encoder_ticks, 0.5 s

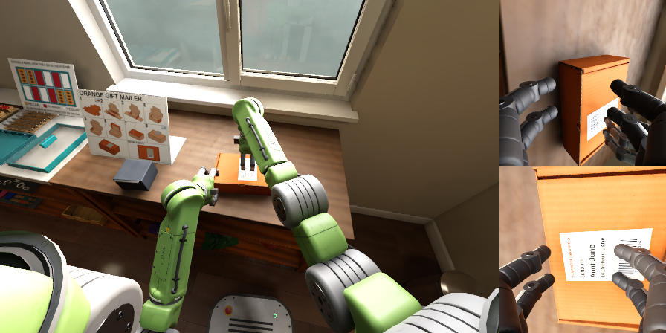R joints -26 35 50 17 36 -117 -115, 627 57 108, 12 0 -99, -99 -1 -12, 70, tips 18 -43 147, 18 43 147, -18 43 147, -18 -43 147. L joints -5 -45 57 111 27 -99 -145, 477 180 127, 67 0 -74, 74 1 67, 60, tips 18 38 147, 18 -38 147, -18 -38 146, -18 38 147. Torso joints 724. Base. Head 5 51. Camera 109 8 705, 63 6 -78, 9 -100 0
1749,2449,2613,2236,2458,718,734,70,18,-43,147,18,43,147,-18,43,147,-18,-43,147,1992,1541,2700,3315,2352,925,394,60,18,38,147,18,-38,147,-18,-38,146,-18,38,147,724,0,0,2048,2107,2628

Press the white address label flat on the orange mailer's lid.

1751,2456,2590,2224,2529,655,773,70,18,-43,147,18,43,147,-18,43,147,-18,-43,147,1992,1539,2702,3313,2351,928,393,61,18,38,147,18,-38,147,-18,-38,146,-18,38,147,724,0,0,2048,2105,2628
